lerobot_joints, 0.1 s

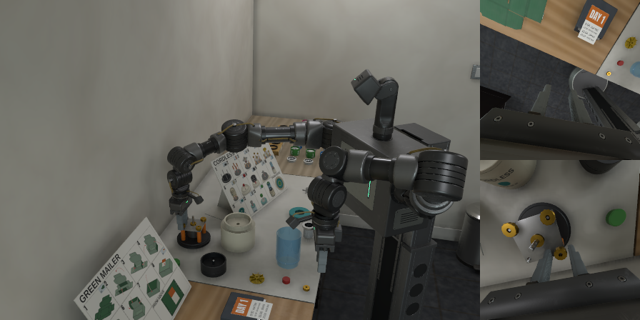R joints 91 26 -108 47 -77 13 150, 654 -366 92, 0 0 -100, 61 80 0, 31. L joints 139 42 -123 121 -74 31 -44, 441 311 326, 0 0 -100, -44 -90 0, 35. Torso joints 740. Base. Camera 1005 1190 1092, -32 -85 -42, -93 36 0
{"right_j1.pos": 90.8, "right_j2.pos": 26.0, "right_j3.pos": -108.5, "right_j4.pos": 47.5, "right_j5.pos": -77.1, "right_j6.pos": 12.6, "right_j7.pos": 150.1, "right_grip.pos": 28, "left_j1.pos": 138.9, "left_j2.pos": 41.8, "left_j3.pos": -123.2, "left_j4.pos": 120.5, "left_j5.pos": -74.4, "left_j6.pos": 30.9, "left_j7.pos": -43.6, "left_grip.pos": 32, "t1.pos": 739.6, "forward.pos": 0.0, "left.pos": 0.0, "turn_left.pos": 0.0}

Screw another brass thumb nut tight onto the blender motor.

{"right_j1.pos": 93.2, "right_j2.pos": 25.8, "right_j3.pos": -115.5, "right_j4.pos": 50.6, "right_j5.pos": -72.8, "right_j6.pos": 17.2, "right_j7.pos": 127.3, "right_grip.pos": 28, "left_j1.pos": 138.7, "left_j2.pos": 42.0, "left_j3.pos": -123.3, "left_j4.pos": 120.7, "left_j5.pos": -74.3, "left_j6.pos": 30.6, "left_j7.pos": -43.5, "left_grip.pos": 32, "t1.pos": 741.6, "forward.pos": 0.0, "left.pos": 0.0, "turn_left.pos": 0.0}
